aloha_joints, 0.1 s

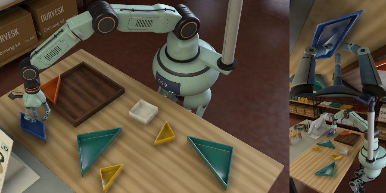R joints 26 60 56 10 51 136, 603 -292 41, 12 3 -99, -97 -20 -13, 27, tips 0 -22 146, 19 11 147, -18 11 147. Torso joints 273. Base. Camera 1063 696 1130, -55 -46 -70, -64 77 1
[0.462, 1.044, 0.985, 0.183, 0.895, 2.373, 0.19, 0.000, -0.022, 0.146, 0.019, 0.011, 0.147, -0.018, 0.011, 0.147, 0.273, 0.000, 0.000, 0.000]

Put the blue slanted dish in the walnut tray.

[0.461, 1.064, 0.973, 0.184, 0.885, 2.373, 0.13, 0.000, -0.017, 0.146, 0.014, 0.008, 0.147, -0.013, 0.008, 0.147, 0.273, 0.000, 0.000, 0.000]
